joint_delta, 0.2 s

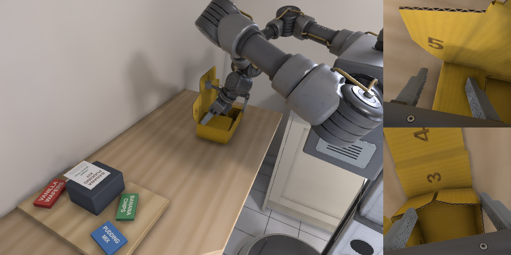R joints 102 17 -115 102 -65 3 68, 526 -132 975, 8 2 -100, -96 -26 -8, 98. L joints 112 -4 -125 114 -69 -18 41, 525 81 1009, 51 14 -85, 27 -96 0, 60. Torso joints 793. Base. Camera 49 785 1517, 52 -66 -55, -77 -63 3

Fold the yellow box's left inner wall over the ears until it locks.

R495496497485499513490499 L465495483484509465494492 B500500500
